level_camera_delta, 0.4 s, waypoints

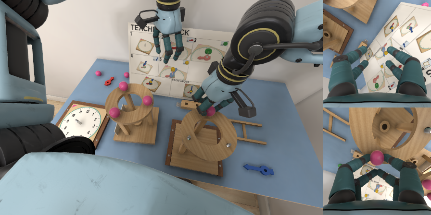R 137 316 202, -2 100 8, -94 0 -34, 21, tips 19 -19 130, 19 19 131, -19 5 125, -19 -5 125. L 18 267 386, 1 100 0, -42 0 91, 42, tips 19 29 131, 19 -29 131, -19 -29 131, -19 29 131. Head 21 58. Camera 517, 0 85 53, 100 0 0

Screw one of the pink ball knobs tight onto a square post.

R507498501500546500507t500495500i500505500m500505500r500495500 L500500500t500500500i500500500m500500500r500500500
